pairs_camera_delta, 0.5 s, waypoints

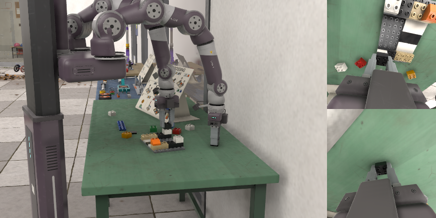R 211 129 1544, -1 98 21, -31 20 -93, 31. L 14 64 1619, 1 98 21, -94 8 -34, 31. Base. Camera 480, 0 -98 -22

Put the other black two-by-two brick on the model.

R: position x=+0 y=+0 z=+0 grip=-31 | L: position x=+0 y=+10 z=+2 grip=-31 | base forward=+0 left=+0 turn_left=+0.0
